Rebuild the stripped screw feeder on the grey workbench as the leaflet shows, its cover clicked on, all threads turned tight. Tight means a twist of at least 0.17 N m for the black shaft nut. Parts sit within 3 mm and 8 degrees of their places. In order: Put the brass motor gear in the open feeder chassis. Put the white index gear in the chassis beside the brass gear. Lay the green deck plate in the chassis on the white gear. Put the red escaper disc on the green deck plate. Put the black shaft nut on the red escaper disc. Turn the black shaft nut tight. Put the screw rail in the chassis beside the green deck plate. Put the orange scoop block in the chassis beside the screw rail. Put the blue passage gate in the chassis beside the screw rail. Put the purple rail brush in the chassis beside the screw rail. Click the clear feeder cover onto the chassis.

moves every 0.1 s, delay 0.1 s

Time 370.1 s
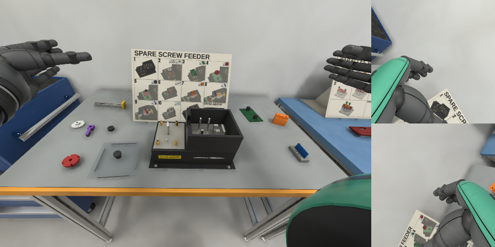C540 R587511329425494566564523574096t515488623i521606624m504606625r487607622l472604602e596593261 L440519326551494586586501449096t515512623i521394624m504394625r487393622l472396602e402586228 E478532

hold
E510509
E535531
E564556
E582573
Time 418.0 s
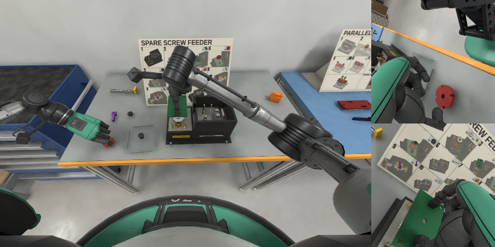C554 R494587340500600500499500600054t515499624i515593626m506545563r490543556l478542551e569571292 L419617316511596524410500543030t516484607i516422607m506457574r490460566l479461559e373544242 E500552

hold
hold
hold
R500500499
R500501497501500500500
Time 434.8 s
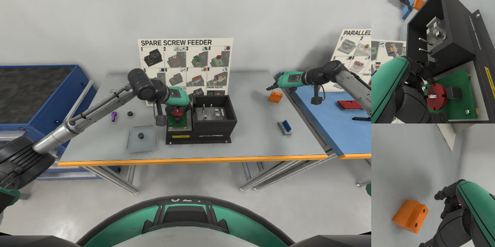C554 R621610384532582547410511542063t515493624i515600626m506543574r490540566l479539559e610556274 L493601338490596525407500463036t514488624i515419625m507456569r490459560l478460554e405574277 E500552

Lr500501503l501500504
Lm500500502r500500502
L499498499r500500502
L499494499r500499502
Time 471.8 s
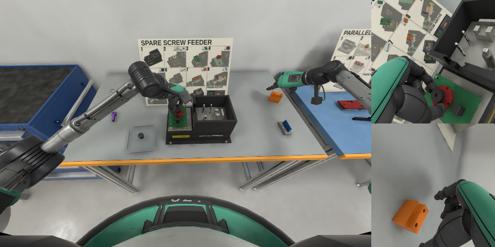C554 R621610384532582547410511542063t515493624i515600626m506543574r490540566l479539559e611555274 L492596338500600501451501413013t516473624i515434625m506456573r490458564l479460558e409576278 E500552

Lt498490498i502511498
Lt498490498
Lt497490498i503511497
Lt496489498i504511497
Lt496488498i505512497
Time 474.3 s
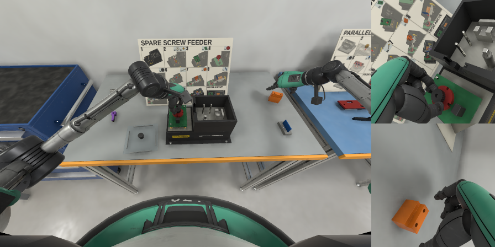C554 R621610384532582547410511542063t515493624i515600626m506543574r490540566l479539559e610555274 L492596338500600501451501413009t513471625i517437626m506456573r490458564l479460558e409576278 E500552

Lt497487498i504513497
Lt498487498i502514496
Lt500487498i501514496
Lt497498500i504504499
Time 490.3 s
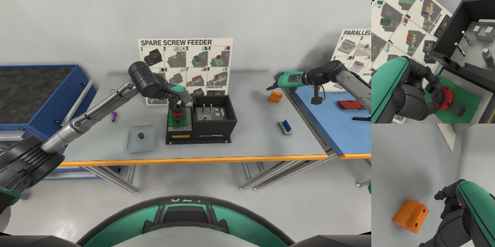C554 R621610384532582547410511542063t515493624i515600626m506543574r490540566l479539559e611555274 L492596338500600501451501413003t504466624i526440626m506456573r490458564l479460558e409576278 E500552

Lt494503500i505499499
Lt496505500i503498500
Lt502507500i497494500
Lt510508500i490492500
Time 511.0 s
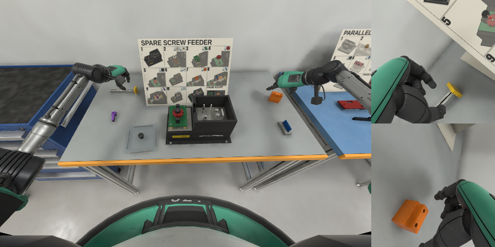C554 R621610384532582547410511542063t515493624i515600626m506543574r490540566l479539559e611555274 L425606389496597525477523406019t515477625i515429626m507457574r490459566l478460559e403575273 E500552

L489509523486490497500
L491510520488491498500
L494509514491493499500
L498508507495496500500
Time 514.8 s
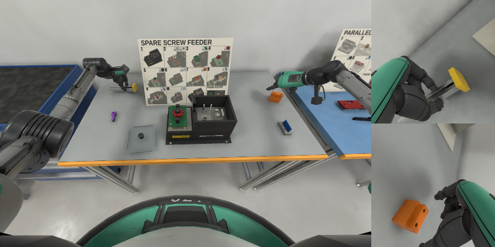C554 R621610383532582547410511542063t515493624i515600626m506543574r490540566l479539559e611555273 L418618397500600500497500400003t515466625i516440625m507456568r490460561l479460554e415567289 E500552

L514454465
L516455464m500500497r500499498l500499498
L520458464499499500500e480499484
L524461463t502487496m500499498r500499498l500499498
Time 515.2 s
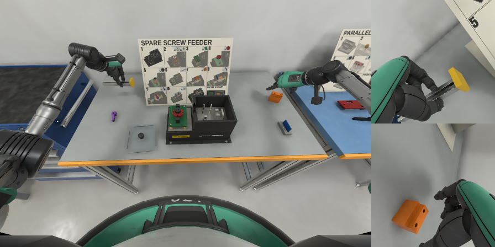C554 R621609384532582547410511542063t515493624i515600626m506543574r490540566l479539559e611555274 L424600384499600501497501400003t515466625i516440625m507456565r490459558l478459552e405571279 E500552

L529466461
L532470461
L537476462
L541482463499499499500
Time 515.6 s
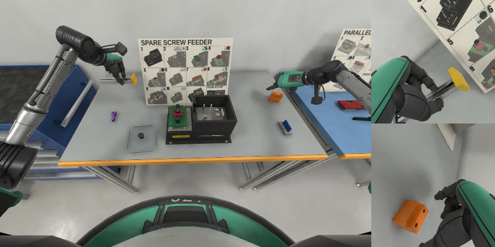C554 R621609384532582547410511542063t515493624i515600626m506543574r490540566l479539559e611555274 L435585368499600501498501400003t515466625i516440625m507455563r490458556l478458551e400571274 E500552

L546489466
L550493468
L553497472499499500500
L554499475
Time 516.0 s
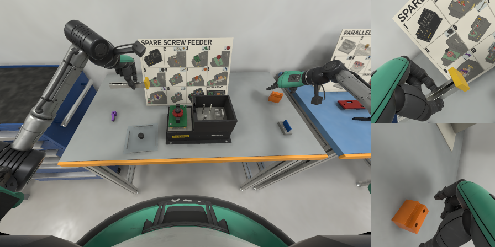C554 R621609384532582547410511542063t515493624i515600626m506543574r490540566l479539559e611555274 L454580354500600501499501400003t516466625i516440625m507455563r490458556l478458550e403574275 E500552

L555501479
L556502481
L557503484
L558503487
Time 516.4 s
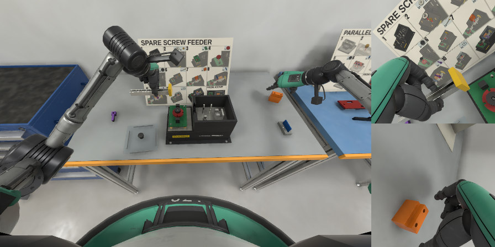C554 R621609384532582547410511542063t515493624i515600626m506543574r490540566l479539559e611555274 L477581344500600500500500400003t516466625i516440625m507455563r490458556l478458550e415577281 E500552

L558504490500499500500
L558505491e541495516
L559505493e535485519
L556506495e530477521
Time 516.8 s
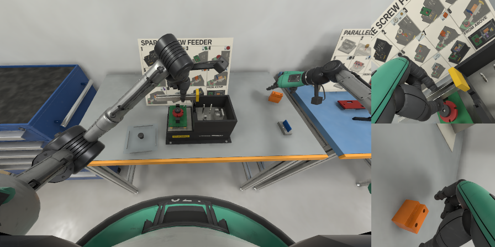C554 R621609384532582547410511542063t515493624i515600626m506543574r490540566l479539559e611555274 L501582340499600500501500400003t516466625i516440625m507455563r490458556l478458550e433577288 E500552

L546509496e523476518
L535511497e515480513
L520511499e507487508
L507509500e500494504
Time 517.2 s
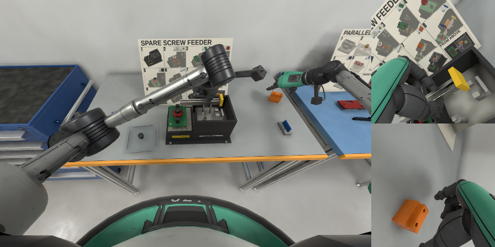C554 R621610384532582547410511542063t515493624i515600626m506543574r490540566l479539559e610555274 L521586338499600500501500400003t516466625i516440625m507455563r490458556l478458550e443568295 E500552

L500506500e497498501
hold
hold
hold
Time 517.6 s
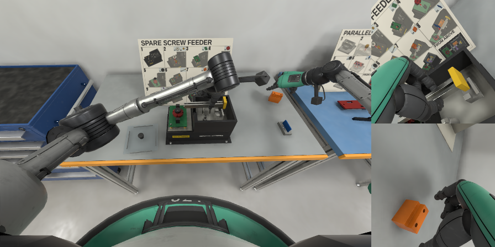C554 R621610384532582547410511542063t515493624i515600626m506543574r490540566l479539559e611555274 L523589338500600500501500400003t516466625i516440625m507455563r490458556l478458550e443566296 E500552

L500499500500499500500
L500500500499498502500
L499502500499497505500e506491505
L499502500500497504500t503487496i501511497r499499500
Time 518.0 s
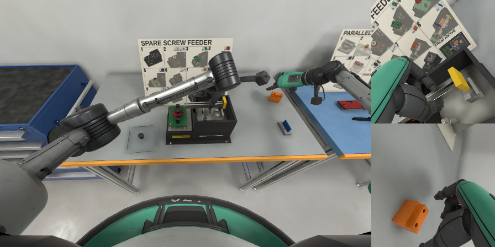C554 R621610384532582547410511542063t515493624i515600626m506543574r490540566l479539559e611556274 L523590338498600499503499400003t516466625i516440625m507455563r490458556l478458550e444566296 E500552

L500502501e500491505
L500503500
L499504500
L500505499
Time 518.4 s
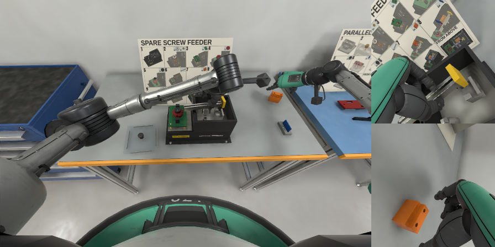C554 R621610384532582547410511542063t515493624i515600626m506543574r490540566l479539559e610555274 L522591338495600500505500400003t517465624i516439626m507455563r490457556l478458550e444563298 E500552

L500505500
L500505500
L500505500
L500505500t500488496i502513495
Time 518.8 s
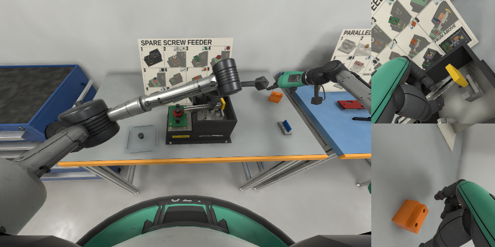C554 R621610384532582547410511542063t515493624i515600626m506543574r490540566l479539559e611555274 L523594338495600500505500400003t517465624i516439626m507455563r490457556l478458550e444564297 E500552

L499505500
L499505500
L500505499
L500505500
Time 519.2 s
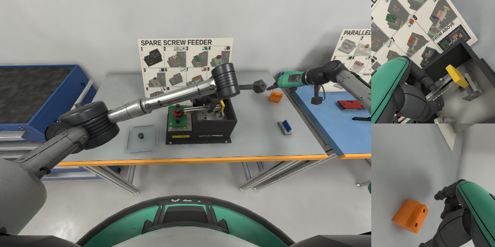C554 R621610384532582547410511542063t515493624i515600626m506543574r490540566l479539559e611555274 L522596338495600500505500400003t517466624i516440625m507455563r490457556l478458550e444565297 E500552

L500505500
L500505500
L500505499
L499506499
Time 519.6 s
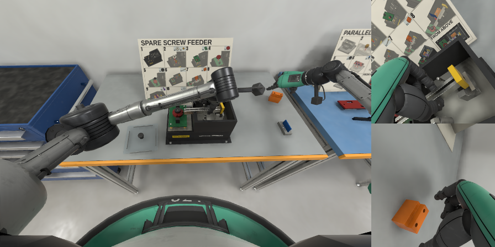C554 R621610384532582547410511542063t515493624i515600626m506543574r490540566l479539559e611555274 L523598338495600500505500400003t517466624i516440625m507455563r490457556l478458550e443566297 E500552

L500499500
hold
L500499500
hold
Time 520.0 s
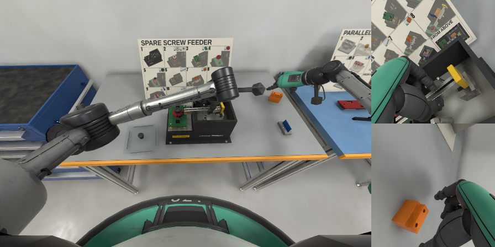C554 R621610384532582547410511542063t515493624i515600626m506543574r490540566l479539559e610555274 L523598338495600499505500400003t517466624i516440625m507455563r490457556l478458550e444566296 E500552

hold
hold
L499499500500502499500t499488496i502512496
L499499499501505498500
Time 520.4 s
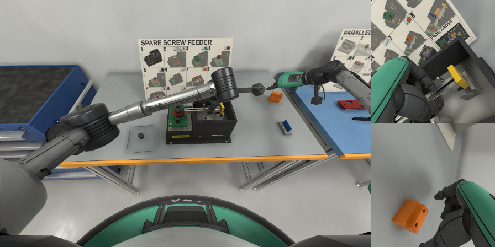C554 R621609384532582547410511542063t515493624i515600626m506543574r490540566l479539559e611555274 L523598338495600500505500400003t517466624i516440625m507455563r490457556l478458550e444566296 E500552

L498499499502506497500
L498499498503507496500
L498501499502506496500
L499503499501503498500
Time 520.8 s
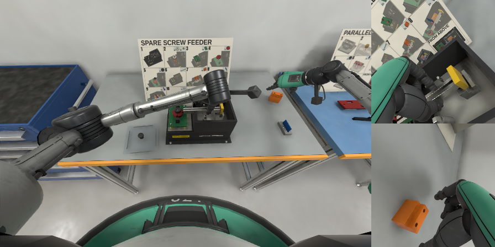C554 R621610384532582547410511542063t515493624i515600626m506543574r490540566l479539559e611555274 L522598337500600503496503400003t515466624i516440625m507455563r490457556l478458550e439567296 E500552

L500505500
L500506500
L500506500
L500505500
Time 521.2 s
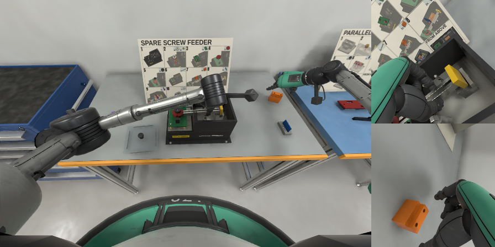C554 R621610384532582547410511542063t515493624i515600626m506543574r490540566l479539559e610555274 L522600338501600503495503400003t516466624i516440625m507455563r490457556l478458550e437568295 E500552

L500506500
L500499500
hold
hold
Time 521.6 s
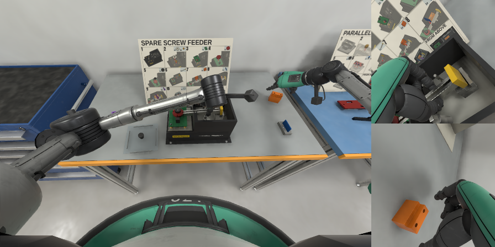C554 R621610384532582547410511542063t515493624i515600626m506543574r490540566l479539559e610555274 L522600338501600503495503400003t516466624i516440625m507455563r490457556l478458550e437568295 E500552

hold
hold
hold
L500499500500500501500
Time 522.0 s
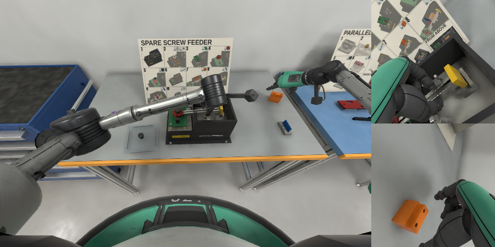C554 R621609384532582547410511542063t515493624i515600626m506543574r490540566l479539559e611555274 L522600338501600503495503400003t516466624i516440625m507455563r490457556l478458550e437568295 E500552

L501499500501500504500
L502499499501500507500
L502499499501499508500
L502500500501499507500
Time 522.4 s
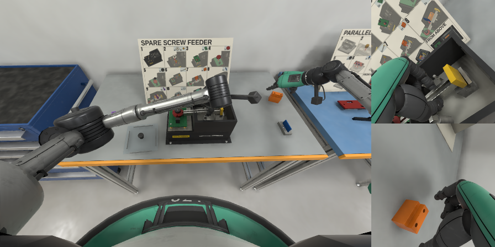C554 R621610384532582547410511542063t515493624i515600626m506543574r490540566l479539559e611555274 L522600337494600504495504400003t516466624i516440625m507455563r490457556l478458550e440567295 E500552

L501502500
L500504500
L499505499
L500500500
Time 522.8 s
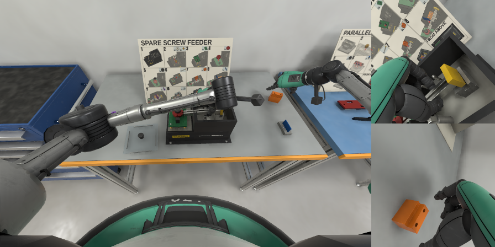C553 R621609384532582547410511542063t515493624i515600626m506543574r490540566l479539559e611555274 L523600338490599505495505400003t515466624i516440625m507455563r490457556l478458550e443566296 E500552

L500499500
hold
hold
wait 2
Lt501489497
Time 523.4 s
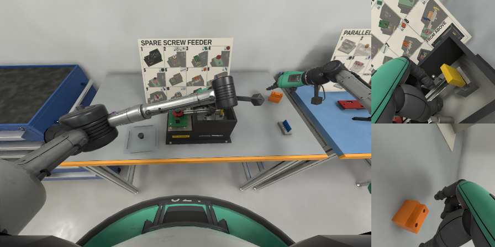C554 R621610384532582547410511542063t515493624i515600626m506543574r490540566l479539559e611555274 L523600337490599505495504400003t515465624i516440625m507455563r490457556l478458550e443566296 E500552

Lt500495499i501506499
Lt500500499i500499500
Lt500501500
Lt500501500i500498500
Lt500502500i500498500
Lt500503500i500497500
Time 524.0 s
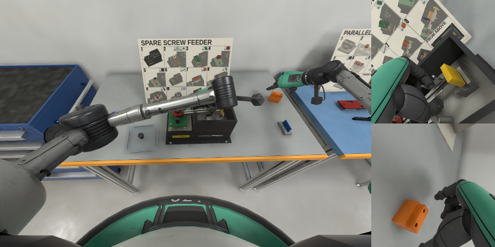C554 R621610384532582547410511542063t515493624i515600626m506543574r490540566l479539559e611555274 L523600337490599505495504400006t515468624i516437626m507455563r490457556l478458550e443566296 E500552

hold
Lt500503500m500500502r500501504l500502503
Lm500501507l500501503
Lm500500505r500502507l501502506
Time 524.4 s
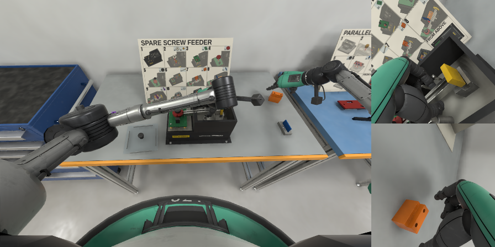C554 R621610384532582547410511542063t515493624i515600626m506543574r490540566l479539559e611555274 L523600337490599505495504400011t515471624i516435626m507456564r490458558l478459552e443566296 E500552

Lm500500503l501501503
Lm500500502r500499503
Lr500500502l500500502
Lm499500502r500500502
Lm499500502r500501502
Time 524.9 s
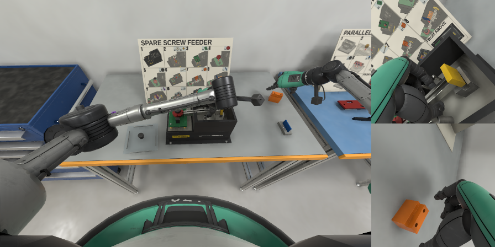C554 R621610384532582547410511542063t515493624i515600626m506543574r490540566l479539559e611555274 L523600337490599505495504400011t515471624i516434626m507456570r490459564l478460557e443566296 E500552

L499499500499499496500m500500502l500500502
L498498500498498491500m500500502
L497498501497497487500m500500502r500500501l501500501
L496498501497496485500m500500502
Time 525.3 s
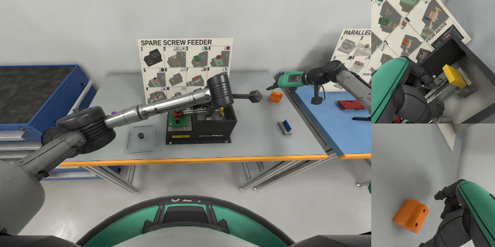C554 R621610384532582547410511542063t515493624i515600626m506543574r490540566l479539559e610555274 L523599337498600503497503400011t515471624i516434626m506457572r490460565l478460559e441568295 E500552

L497498501498497489500m500500502
L499499500499499495500l500501500
L500500500
hold
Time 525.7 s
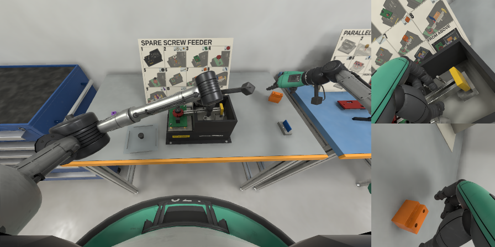C554 R621609384532582547410511542063t515493624i515600626m506543574r490540566l479539559e611555274 L522599338511599500501500400011t515471624i516434626m506457574r490460566l479461559e436571293 E500552

Li500501500
Lt500496500i500505500
hold
Lt500496500i500506500
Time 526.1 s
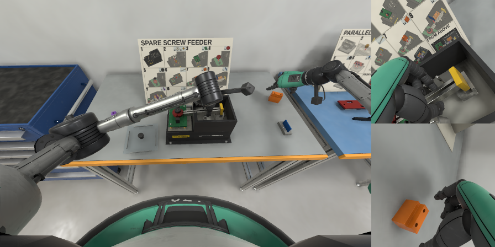C554 R621610384532582547410511542063t515493624i515600626m506543574r490540566l479539559e611555274 L522599338510599500501500400008t515470624i516437626m506457574r490460566l478461559e436571293 E500552

Lt500496500i501506500
Lt500499500i500501499
Lt500497499i501505498m500500499r500500499
Lt501492498i501509497m500500497r500500497l501499498
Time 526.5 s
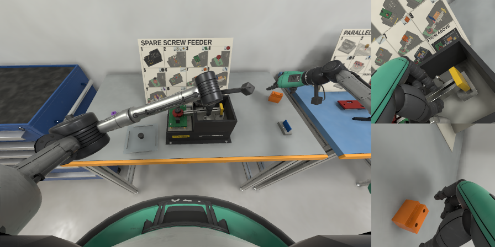C554 R621610384532582547410511542063t515493624i515600626m506543574r490540566l479539559e611555274 L522599338510599500501500400005t515468625i516439626m506457574r490460566l478461559e436571293 E500552

Lt501489496i502512496
Lm500500497r500500497l501499497
Lt501489496i502512496m500500497r500500497
Li501511497m500500497l500500498
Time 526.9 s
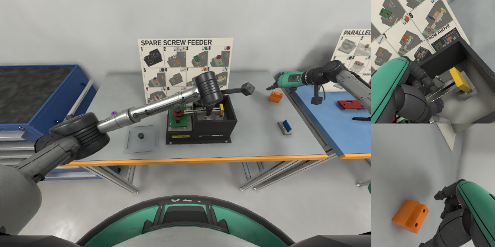C554 R621610384532582547410511542063t515493624i515600626m506543574r490540566l479539559e611555274 L522599338510599500501500400003t515467624i516441625m506456571r490460563l479460557e436571293 E500552

Lm500500497r500500497l500500498
Lm500500497l500500498
L500498500
Li502511496m500500497r500499497l500499498
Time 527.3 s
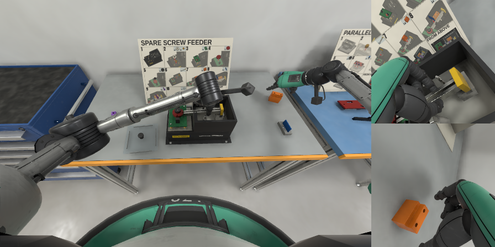C554 R621610384532582547410511542063t515493624i515600626m506543574r490540566l479539559e611555274 L522599338510599500501500400004t515467624i516441626m507456567r490460560l479460554e436571293 E500552

L499498501500499500500
Lm500500497l500499498
L500499500500499500500
Lt501488497m500499498r500499499l500499499
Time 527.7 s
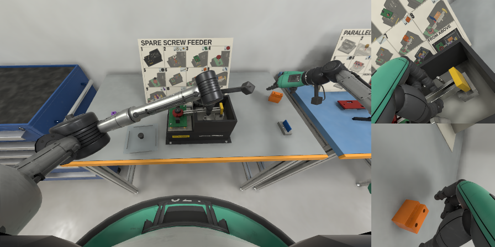C554 R621610384532582547410511542063t515493624i515600626m506543574r490540566l479539559e611555274 L522599338510599500502500400004t515468624i516442625m507456564r490459557l478459552e436571293 E500552

hold
hold
L500498500501498503500r500499499
L500497500502497506500
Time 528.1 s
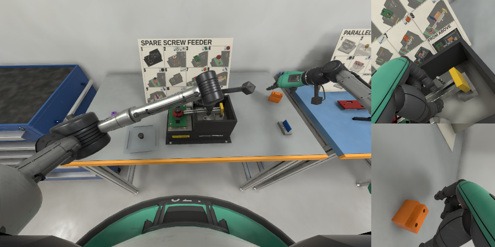C554 R621610384532582547410511542063t515493624i515600626m506543574r490540566l479539559e611555274 L522599338510599500502500400004t515467624i516441625m507455563r490458557l478458551e436571293 E500552

L500498500502498505500
hold
hold
hold
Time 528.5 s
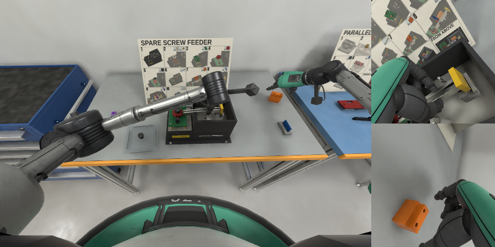C554 R621610384532582547410511542063t515493624i515600626m506543574r490540566l479539559e610555274 L522598338504600503505502400004t515467624i516441625m507455563r490457556l478458551e439570294 E500552

L500499500
L500499500500500501500
L501499499500500503500
L502500499500500505500
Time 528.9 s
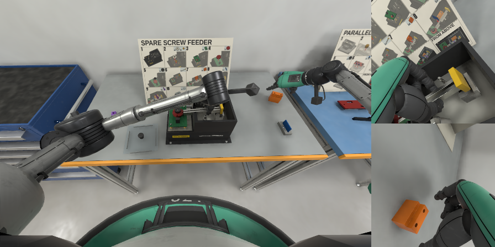C554 R621610384532582547410511542063t515493624i515600626m506543574r490540566l479539559e611555274 L522598338503600503505502400004t515467624i516441625m507455563r490457556l478458551e440569294 E500552

L502502499500500505500
L502503500500500504500
L501504500500500503500
L500503500501500502500
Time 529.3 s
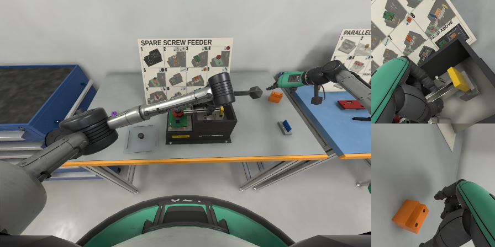C554 R621610384532582547410511542063t515493624i515600626m506543574r490540566l479539559e610555274 L522599338497600502505502400004t515467624i516441626m507455563r490457556l478458551e442568295 E500552

L500503500501500502500
L500503500
L500503499
L500502499
